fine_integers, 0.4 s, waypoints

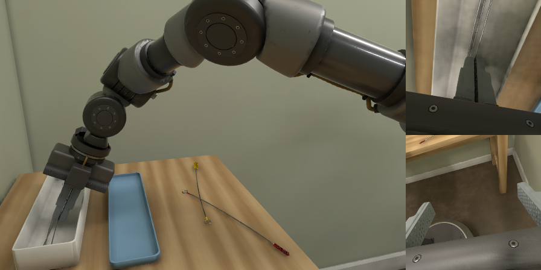R 453 -24 232, -2 82 -57, 100 0 -5, 110. L 374 850 31, 1 46 -89, -3 -89 -46, 1. Camera -212 743 349, 92 -26 -30, -28 -96 0
45349,-2415,23223,-16501,-16032,-8189,11000,37373,84954,3120,-26687,435,-53,129

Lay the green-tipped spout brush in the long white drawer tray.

45362,-2441,23210,-16496,-16029,-8189,11000,37342,84907,2380,-26686,431,-72,929
